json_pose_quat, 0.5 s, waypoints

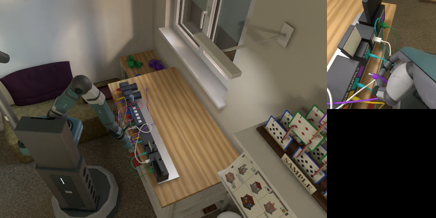R 87 -434 899, 59 -31 -74, -80 -31 -51, 1, tips 17 33 106, 20 53 108, 7 45 63. Base. Camera -877 -634 2351, 66 1 -75, 5 -100 4
{"arm": {"position": [0.087, -0.434, 0.899], "rotation": [0.069, -0.729, 0.583, -0.352], "gripper": 0.001, "thumb": [0.017, 0.033, 0.106], "index": [0.020, 0.053, 0.108], "middle": [0.007, 0.045, 0.063]}, "base": [0.000, 0.000, 0.000]}

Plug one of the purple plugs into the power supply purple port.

{"arm": {"position": [0.082, -0.431, 0.890], "rotation": [0.077, -0.729, 0.588, -0.341], "gripper": 0.000, "thumb": [0.016, 0.035, 0.104], "index": [0.021, 0.046, 0.103], "middle": [0.006, 0.045, 0.063]}}
